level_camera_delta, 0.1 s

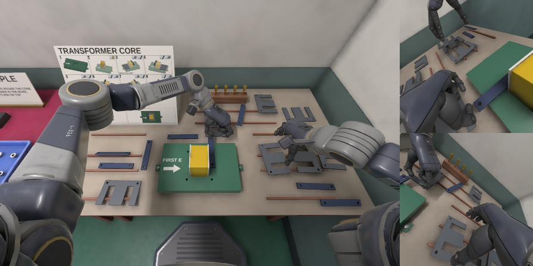R 269 479 277, 0 100 0, 0 0 100, 95, tips 15 -8 124, 21 102 125, 4 102 125, -13 102 122, -27 98 105. L 69 562 375, -4 98 -21, -98 0 21, 17, tips 18 -25 107, 18 -69 108, 6 -44 74, -10 -40 66, -21 -39 59. Base. Head 0 55. Camera 593, 0 82 57, 100 0 0

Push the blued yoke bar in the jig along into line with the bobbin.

R500500500500500500501t500499501i500501500m500500500r500501500l499504498 L500504500500500500499t500500500i500500500m500500500r500500500l500500500 B500500500
